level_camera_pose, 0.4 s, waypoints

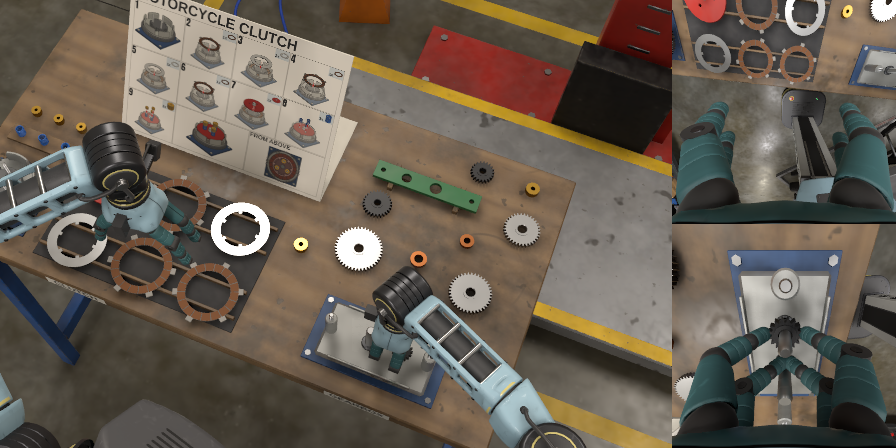R 112 1411 472, 0 100 0, -37 0 -93, 28, tips 19 -21 130, 19 23 130, -19 7 129, -19 -3 129. L -261 1158 553, 0 100 0, 96 0 -28, 112, tips 19 66 131, 19 -66 131, -19 -66 131, -19 66 131. Base. Camera 1466, 1 90 44, 100 -1 0
R528853368500600500463500407028t500500500i500500500m500500500r500500500 L435790388500600500596500472112t500500500i500500500m500500500r500500500 B500500500

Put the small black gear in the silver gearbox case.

R528858368500600500463500407013t500512496i500478492m500483491r500516491
